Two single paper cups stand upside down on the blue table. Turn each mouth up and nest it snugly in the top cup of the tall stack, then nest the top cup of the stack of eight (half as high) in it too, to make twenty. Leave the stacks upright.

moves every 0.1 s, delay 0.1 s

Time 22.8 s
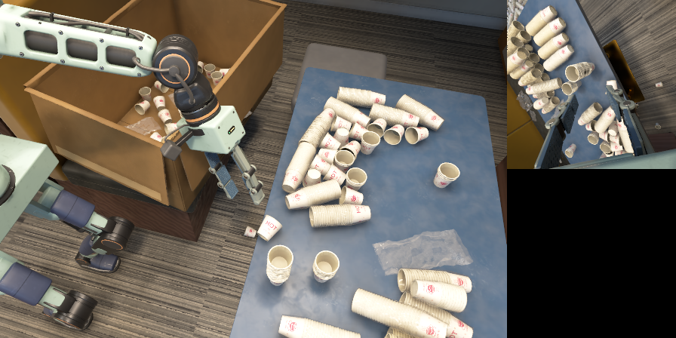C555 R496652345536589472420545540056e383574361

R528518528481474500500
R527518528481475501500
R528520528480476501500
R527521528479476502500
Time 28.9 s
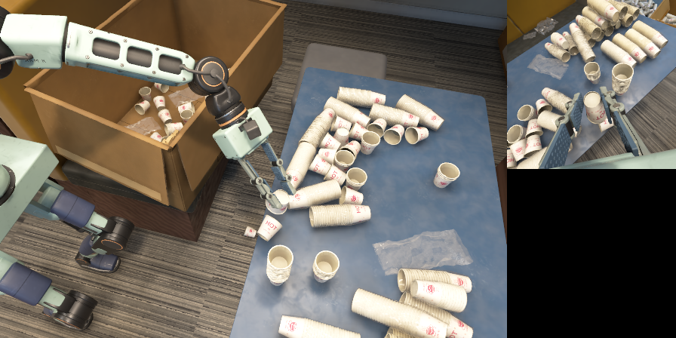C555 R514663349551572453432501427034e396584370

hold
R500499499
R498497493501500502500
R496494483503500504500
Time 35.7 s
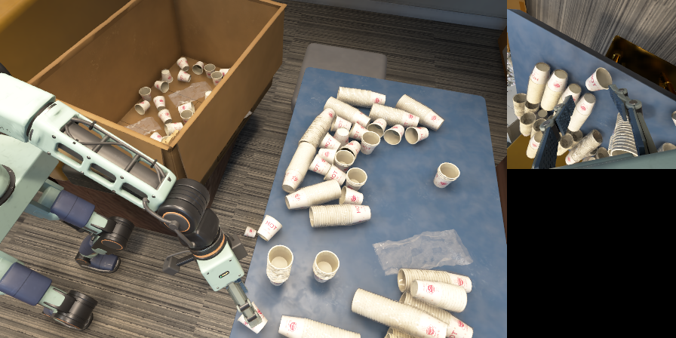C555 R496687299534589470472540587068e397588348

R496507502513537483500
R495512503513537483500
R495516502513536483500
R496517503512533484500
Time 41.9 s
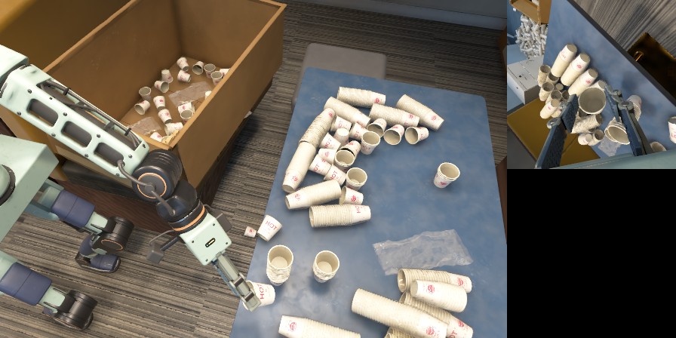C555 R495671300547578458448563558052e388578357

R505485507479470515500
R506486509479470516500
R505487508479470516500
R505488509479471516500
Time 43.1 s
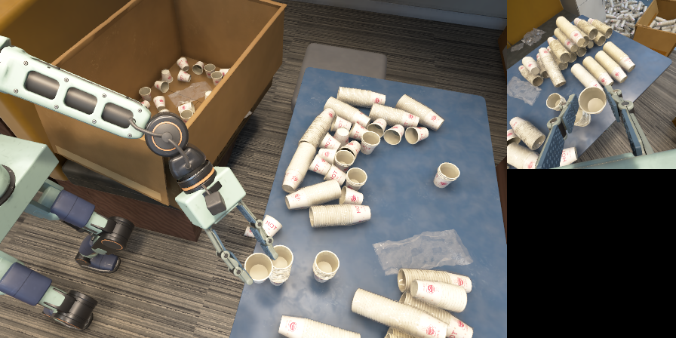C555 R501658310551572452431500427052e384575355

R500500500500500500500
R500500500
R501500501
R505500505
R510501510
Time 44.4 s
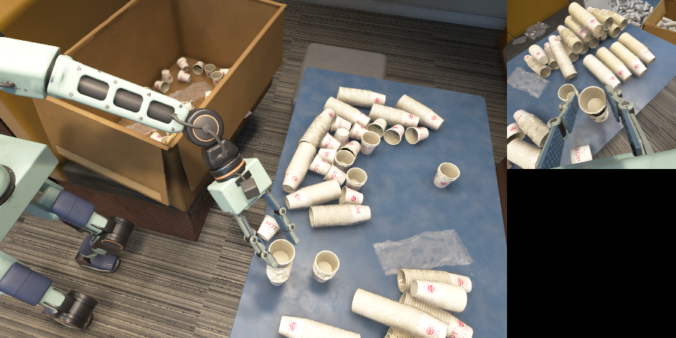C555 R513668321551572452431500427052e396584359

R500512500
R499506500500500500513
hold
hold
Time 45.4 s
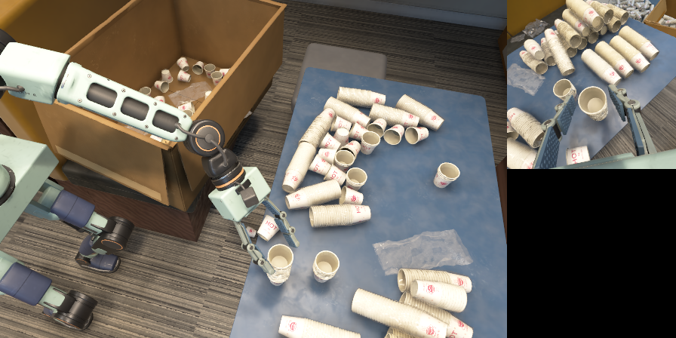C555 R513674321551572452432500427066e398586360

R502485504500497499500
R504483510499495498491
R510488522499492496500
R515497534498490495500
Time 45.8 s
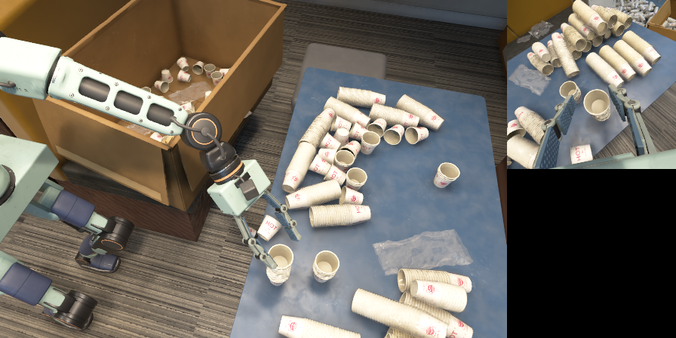C555 R514669323554571454435501424066e395583360

R518503542498489495500
R519506545498488495500
R520507546498488494500
R520508547498488494500
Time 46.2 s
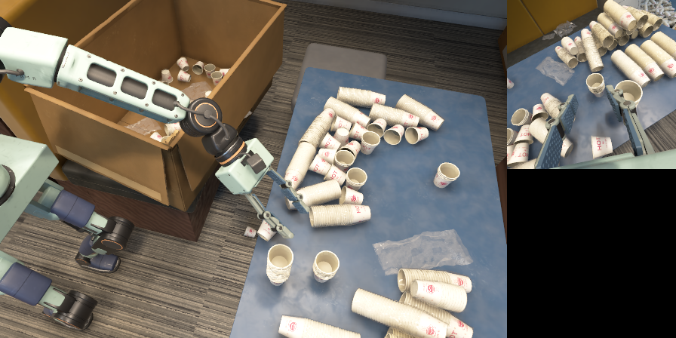C555 R521669340566565462448503415057e396584366

R521508549498487494500e507510530
R521506548498487493500e507512533
R520507548498487493500e506514534
R520507545498488494500e507517532
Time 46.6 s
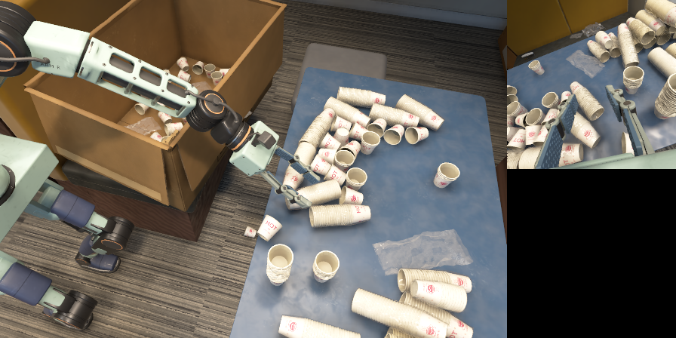C555 R531672361577557473465504406057e399588378

R520507546498489495500
R520508548499490495500
R521510549499491495500
R521511547499492496500
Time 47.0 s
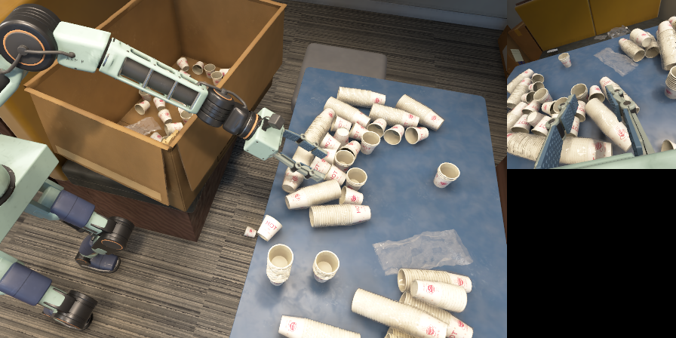C555 R539676381585551486482503402057e403596388

R520510546499493497500
R520510546499493496500
R520511546499493496500
R520511546499493496500
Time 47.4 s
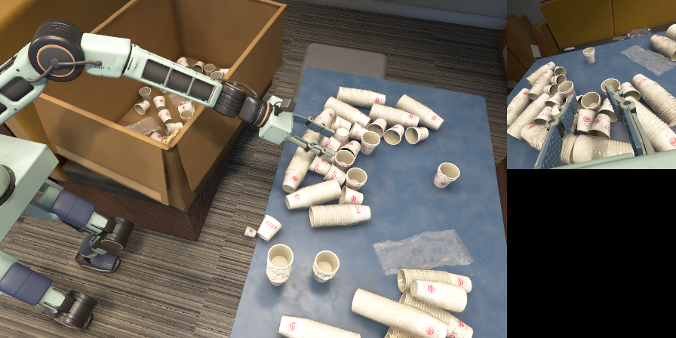C555 R548681401589546494492501400057e409607394

R519511545499493497500
R518509540500494497500
R514506530500496497500
R510504519500497498500
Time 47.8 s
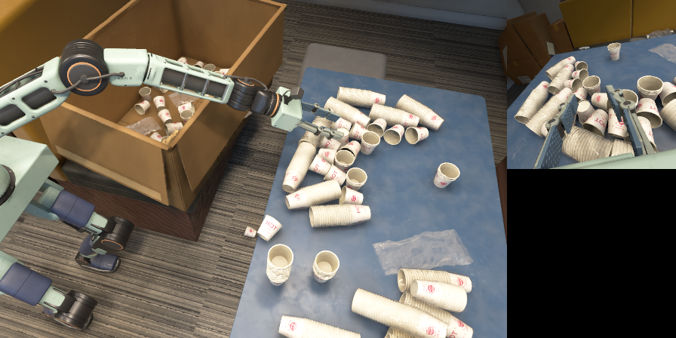C555 R556686420591542502502500400057e413622399

R506501508
hold
R501499501
hold
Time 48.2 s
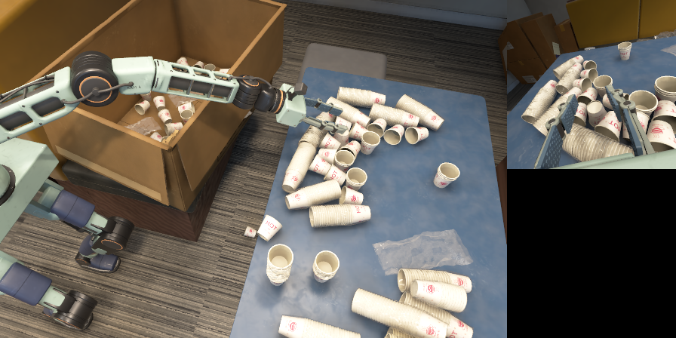C555 R559687425591540504505500400057e415628399

hold
R503505501500500500487
R505511501
R508519501
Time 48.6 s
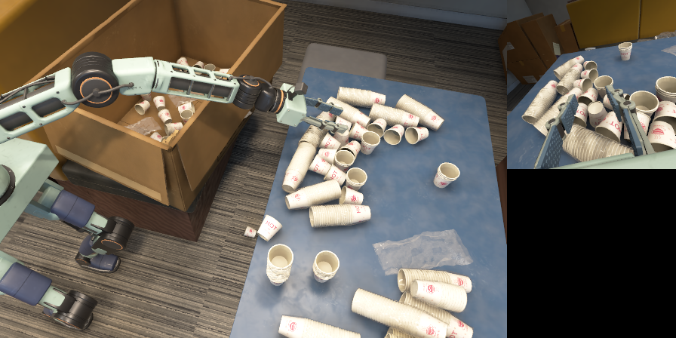C555 R559687425591540505505500400056e416629399

R510521502
R508521501
R505516501
R503510501
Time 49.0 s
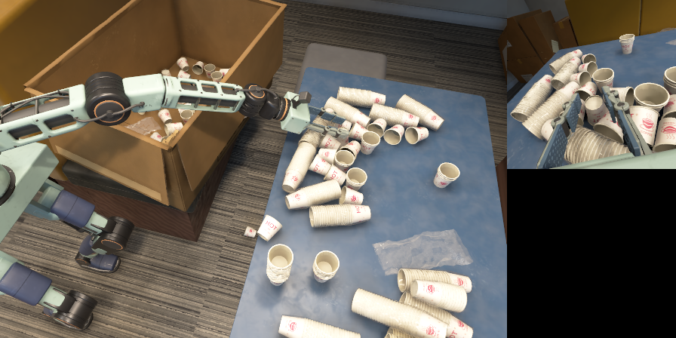C555 R563696425591541504504500400044e419641397

R502507501
hold
R500501500
R500501500500499500489
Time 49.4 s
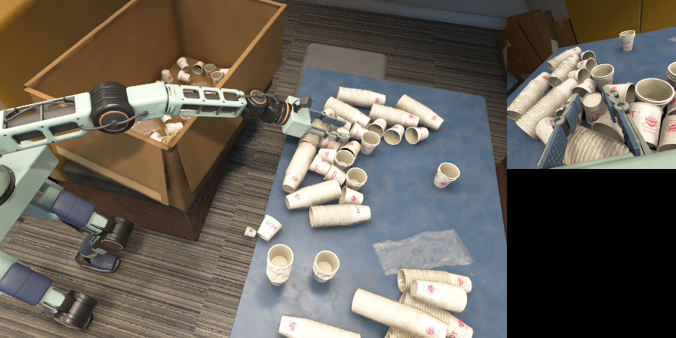C555 R563699425591540504504500400044e419646396

hold
hold
hold
hold
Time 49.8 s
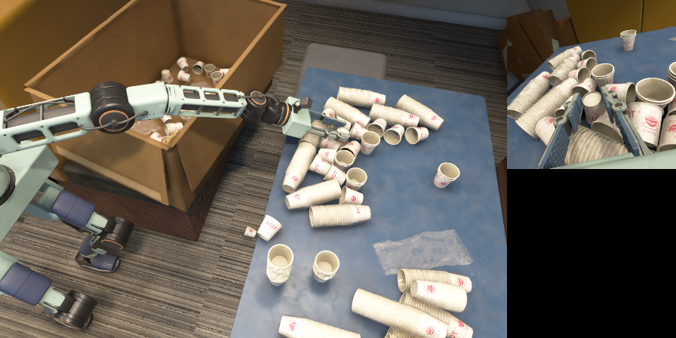C555 R563699425591540505505500400037e419646396

hold
hold
R500498500
R500496500
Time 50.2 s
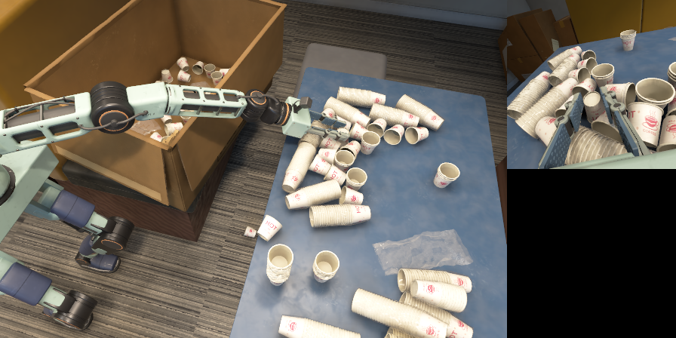C555 R563699425591540505505500400035e419646396

R501492500
R501488500
R501481500
R500475500
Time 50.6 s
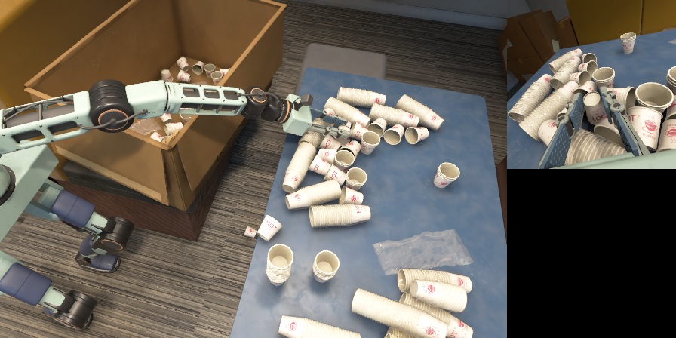C555 R564696425591540505505500400034e419644395

R497471494500502501500
R493469487500503502500
R486469478501505503500
R480471469501508504500
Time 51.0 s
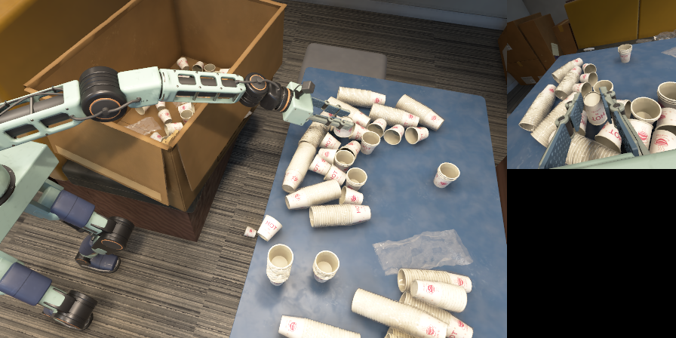C555 R563684423591541503503500400034e418632394

R477472464501509504500
R476474461501510505500
R475480460502511506500
R474484461502511506500
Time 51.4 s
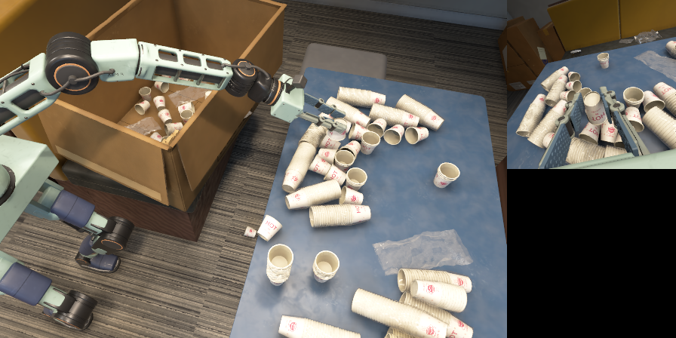C555 R553672408588546493491502400034e411610391

R473490459502513506500
R473494456502514507500
R472497456502514508500
R472497456502515508500
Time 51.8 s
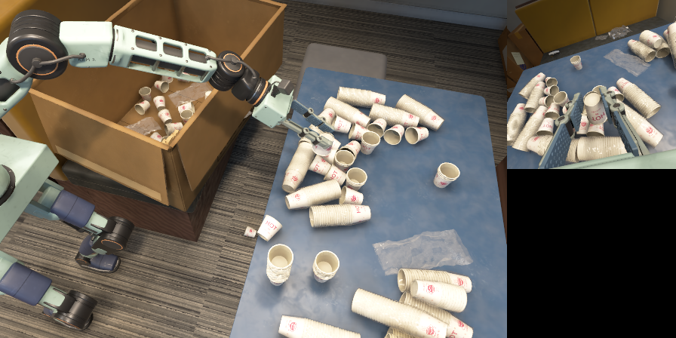C555 R541666391582554479473504404034e404596385

R472497457502515507500
R473497456502514507500
R472497456502514507500
R472497457502514507500
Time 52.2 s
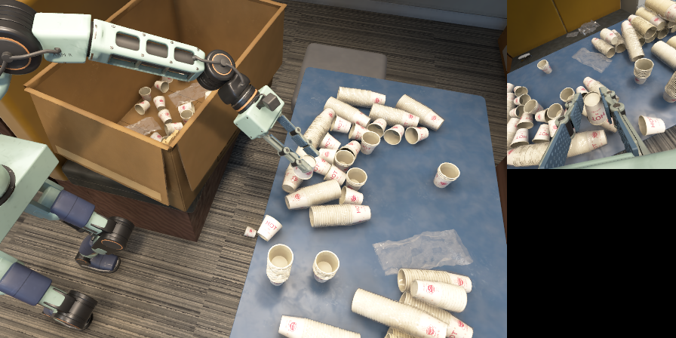C555 R529664372570562465453504412034e399589379

R473497459502514507500
R476496462502513507500
R483497472501510505500
R489499482501506503500
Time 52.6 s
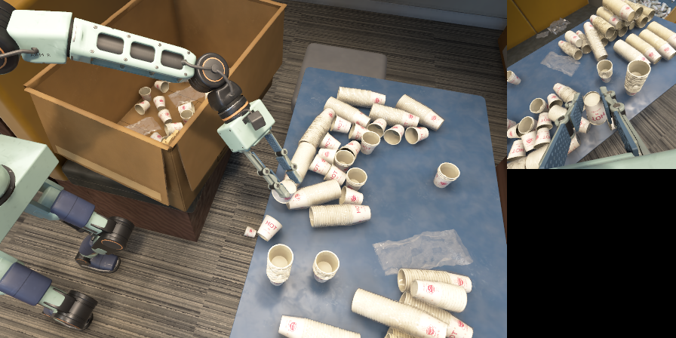C555 R517663354556570455436501423034e396584373

R494500492500503502500
hold
R501500500
hold
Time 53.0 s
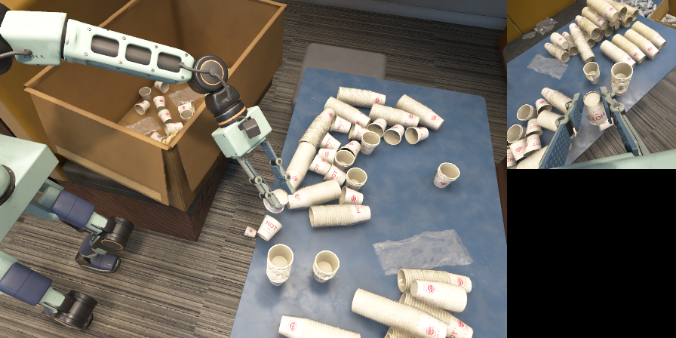C555 R514662350551572452432500427034e395583372

R500499498
R497497492502500502500
R495494483504500504500
R492489469506500506500
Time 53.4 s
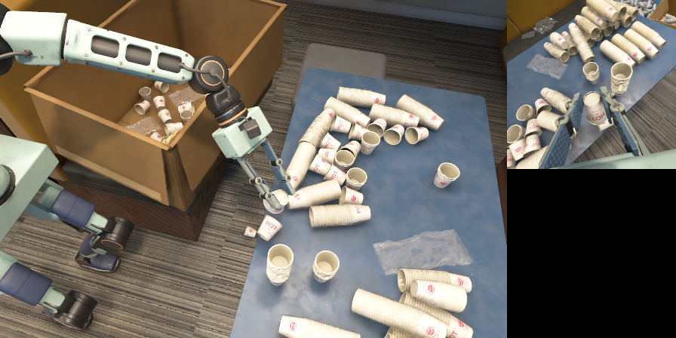C555 R513662348550573453432500427034e395583370

R489487458508500509500
R487489452510500511500
R485495451511500512500
R484504451511500512500
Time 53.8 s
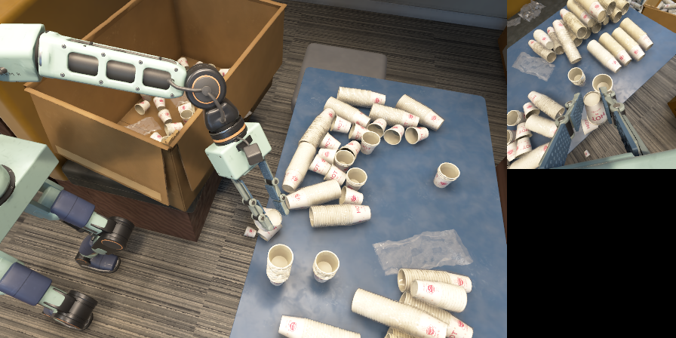C555 R508657332540583462431500427034e394582358

R484512452510500512500
R485526457510500512500
R487538465511500511500
R489544471510500511500
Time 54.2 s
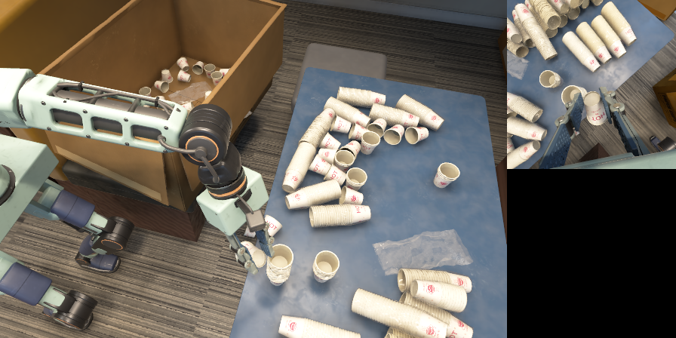C555 R501662311525594477431500427034e397590342

R491546476508500510500
R494546483506500508500
R496543489505500506500
R499537494504500504500
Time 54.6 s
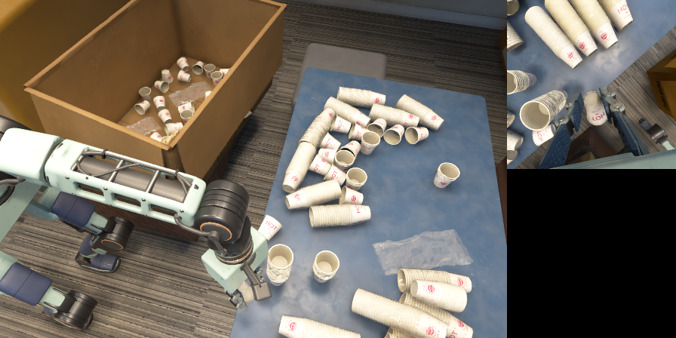C555 R496682300511599490431500427034e405606332

R502529497502500503500
R504521497501500501500
R506515496
R507509494
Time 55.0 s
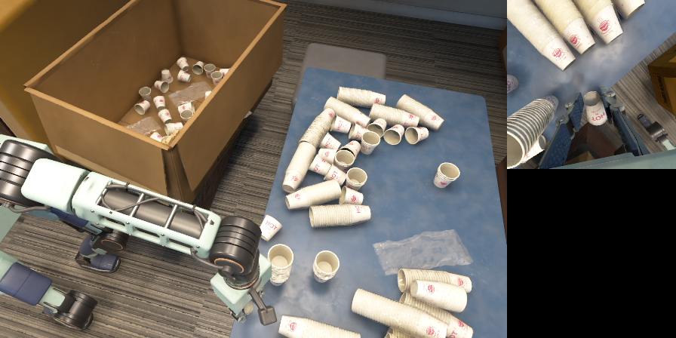C555 R497695298506600495432500427034e409617330

R508507493498500499500
R509505493497500498500
R509504493497500497500
R509506492498500497500
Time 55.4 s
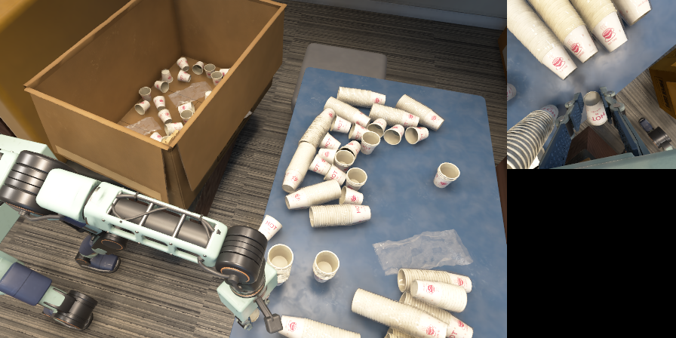C555 R500699296507599493432500427034e412624330

R508508492498500497500
R507509494498500497500
R506508495498500497500
R504507495
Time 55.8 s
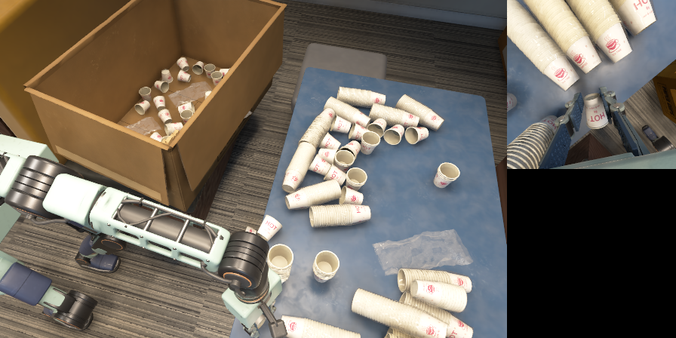C555 R503702293511599490432500427034e413627330

R503506497499500499516
R502504499
hold
hold
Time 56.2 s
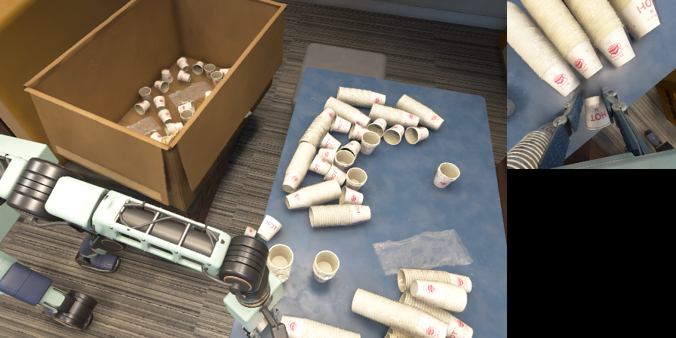C555 R505704291513598488432500427044e413628329

hold
hold
hold
hold
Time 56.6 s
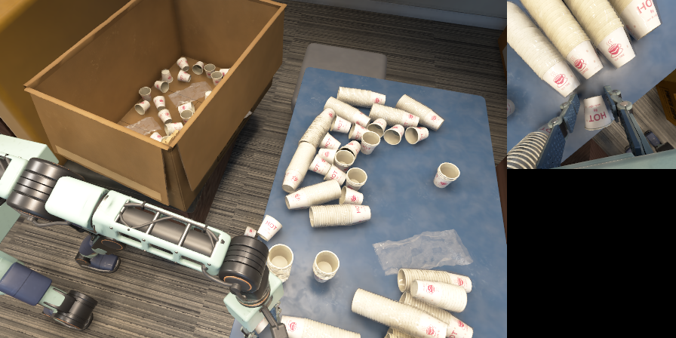C555 R505705291513598488432500427050e413628329

hold
hold
hold
hold
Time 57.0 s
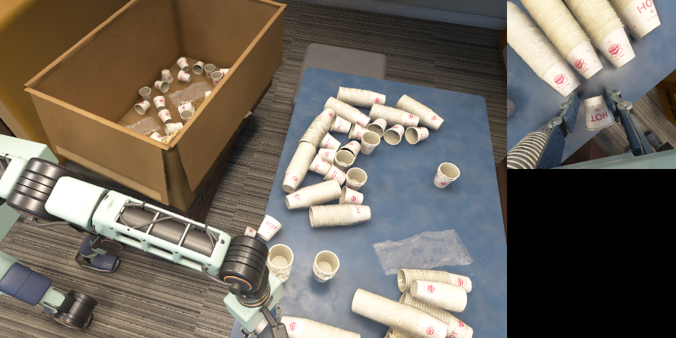C555 R505705291513598488432500427050e413628329

hold
hold
hold
hold
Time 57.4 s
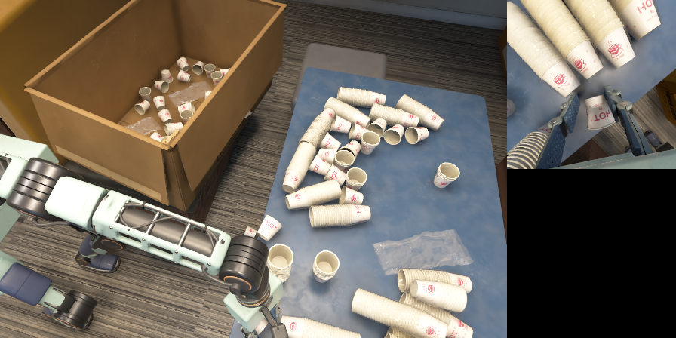C555 R505705291513598488432500427050e413628329

R498492501
R496483503499500500500
R493472506499501498500
R490468508499504497518
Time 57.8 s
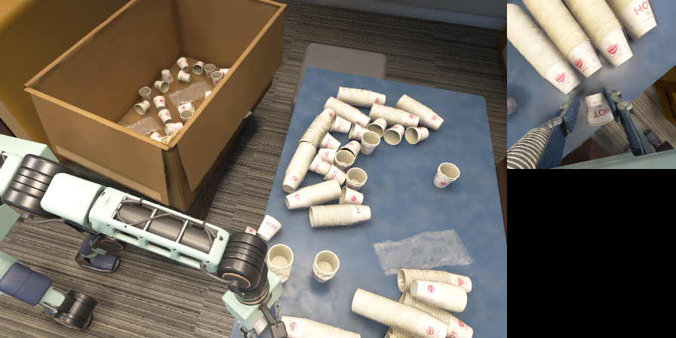C555 R504701292513598487432500427050e412624330

R489471508499513495500
R491480508501523494500
R492488507503532492500
R493491506504539489500
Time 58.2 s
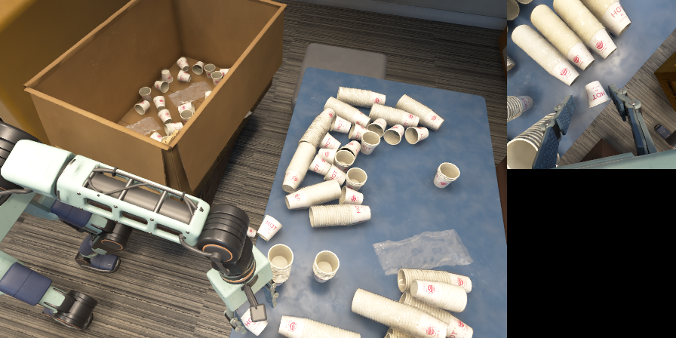C555 R500689295518597483419505441068e405606332

R495495504505541488500
R496498503507541488500
R497500502507541488500
R497499502507541487500
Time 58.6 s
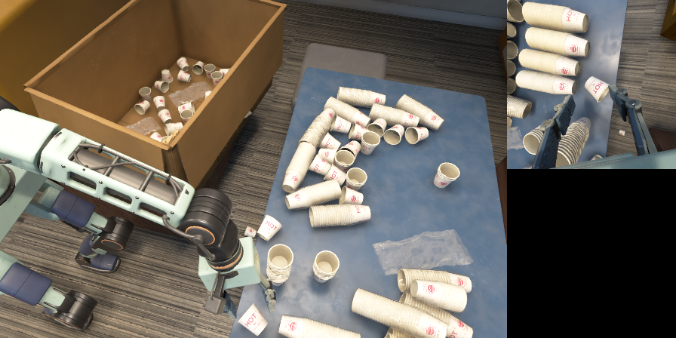C555 R498687297523595479403523497068e401596338

R498500502508541486500
R498500501509541486500
R498500502509540485500
R498499502509539485500
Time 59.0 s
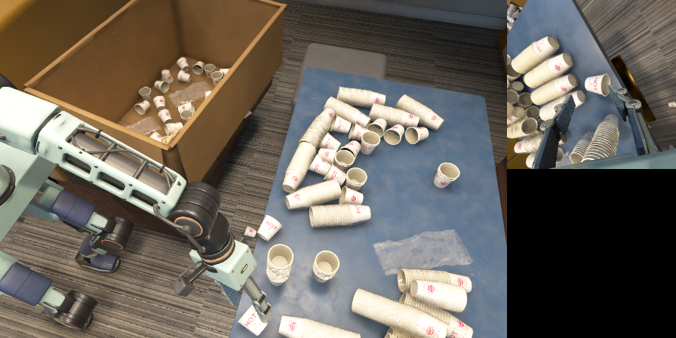C555 R497687298528592474427539556068e399591345

R498500502510539484500
R498501501511539483500
R497503502512539483500
R497507503512538483500
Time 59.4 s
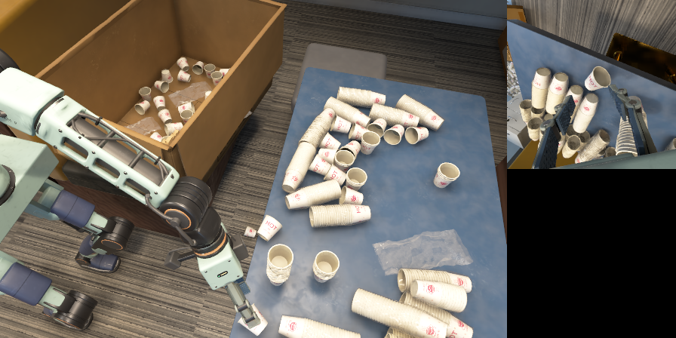C555 R496687299534589469482539590068e399588353

R497512503512538482500
R496515503512537482500
R496517503512533483500
R496516502510528485500
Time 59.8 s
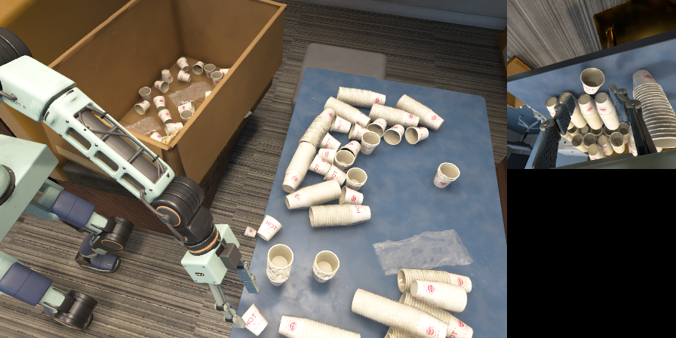C555 R494692300538585464543518589068e400588362

R497513501507518489500
R499509502503509494500
hold
hold
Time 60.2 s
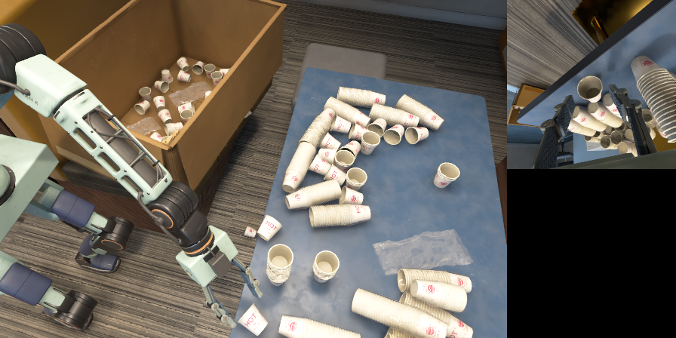C555 R493697301542582461568500573068e402590367

hold
hold
R500504499500498500500
R499508499500497500494
